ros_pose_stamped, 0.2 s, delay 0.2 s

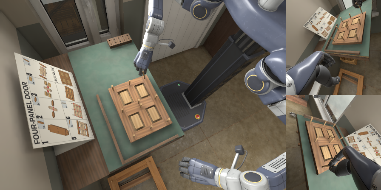R 415 -116 113, 1 -1 -100, 74 67 0, 0, tips 14 38 125, 23 46 124, 7 57 127, -10 41 61, -20 38 55. L 434 384 143, 0 0 -100, -71 70 0, 45, tips 14 -17 125, 21 -78 126, 4 -77 126, -13 -78 122, -28 -80 109. Base. Camera 657 256 825, -23 -32 -92, -90 42 8
right_pose: {position: {x: 0.4148, y: -0.1163, z: 0.1132}, orientation: {x: 0.404, y: 0.915, z: -0.003, w: 0.004}}
right_gripper: {position: 0.0000}
right_thumb: {thumb_x: 0.0136, thumb_y: 0.0380, thumb_z: 0.1246}
right_index: {index_x: 0.0225, index_y: 0.0457, index_z: 0.1240}
right_middle: {middle_x: 0.0071, middle_y: 0.0575, middle_z: 0.1271}
right_ring: {ring_x: -0.0099, ring_y: 0.0410, ring_z: 0.0605}
right_little: {little_x: -0.0204, little_y: 0.0380, little_z: 0.0552}
left_pose: {position: {x: 0.4341, y: 0.3843, z: 0.1428}, orientation: {x: -0.387, y: 0.922, z: 0.000, w: 0.001}}
left_gripper: {position: 0.0454}
left_thumb: {thumb_x: 0.0143, thumb_y: -0.0168, thumb_z: 0.1248}
left_index: {index_x: 0.0211, index_y: -0.0776, index_z: 0.1258}
left_middle: {middle_x: 0.0036, middle_y: -0.0770, middle_z: 0.1258}
left_ring: {ring_x: -0.0128, ring_y: -0.0783, ring_z: 0.1220}
left_little: {little_x: -0.0277, little_y: -0.0796, little_z: 0.1092}
base: {forward: 0.0000, left: 0.0000, turn_left: 0.000}

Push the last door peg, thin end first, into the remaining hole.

right_pose: {position: {x: 0.4170, y: -0.1184, z: 0.1115}, orientation: {x: 0.404, y: 0.915, z: -0.002, w: 0.004}}
right_thumb: {thumb_x: 0.0152, thumb_y: 0.0419, thumb_z: 0.1236}
right_index: {index_x: 0.0225, index_y: 0.0467, index_z: 0.1240}
right_middle: {middle_x: 0.0070, middle_y: 0.0558, middle_z: 0.1265}
right_ring: {ring_x: -0.0101, ring_y: 0.0414, ring_z: 0.0610}
right_little: {little_x: -0.0203, little_y: 0.0388, little_z: 0.0553}
left_pose: {position: {x: 0.4340, y: 0.3842, z: 0.1428}, orientation: {x: -0.387, y: 0.922, z: 0.001, w: 0.001}}
left_gripper: {position: 0.0449}
left_thumb: {thumb_x: 0.0144, thumb_y: -0.0169, thumb_z: 0.1248}
left_index: {index_x: 0.0211, index_y: -0.0775, index_z: 0.1256}
left_ring: {ring_x: -0.0128, ring_y: -0.0790, ring_z: 0.1219}
left_little: {little_x: -0.0277, little_y: -0.0793, little_z: 0.1091}
base: {forward: 0.0001, left: 0.0000, turn_left: 0.000}
